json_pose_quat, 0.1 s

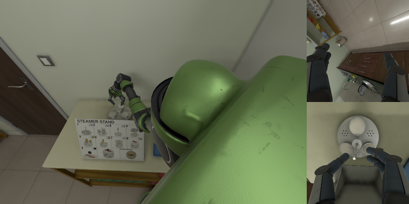R 639 -500 161, 3 5 -100, -82 -57 -5, 42, tips 0 -30 146, 12 28 146, -12 29 147. L 531 583 229, 49 31 -81, -87 19 -46, 126, tips 0 75 145, 12 -74 147, -12 -74 147. Base. Head -60 49. Camera 74 -68 932, 33 -57 -75, -87 -50 0
{"right": {"position": [0.639, -0.500, 0.161], "rotation": [0.028, -0.885, 0.465, -0.003], "gripper": 0.042, "thumb": [0.000, -0.030, 0.146], "index": [0.012, 0.028, 0.146], "middle": [-0.012, 0.029, 0.147]}, "left": {"position": [0.531, 0.583, 0.229], "rotation": [0.301, -0.634, 0.710, -0.053], "gripper": 0.126, "thumb": [0.000, 0.075, 0.145], "index": [0.012, -0.074, 0.147], "middle": [-0.012, -0.074, 0.147]}, "base": [0.000, 0.000, 0.000], "head": [-1.047, 0.854]}

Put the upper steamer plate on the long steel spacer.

{"right": {"position": [0.598, -0.524, 0.210], "rotation": [0.025, -0.867, 0.498, 0.001], "gripper": 0.041, "index": [0.012, 0.029, 0.146]}, "left": {"position": [0.531, 0.582, 0.229], "rotation": [0.301, -0.634, 0.710, -0.054]}}
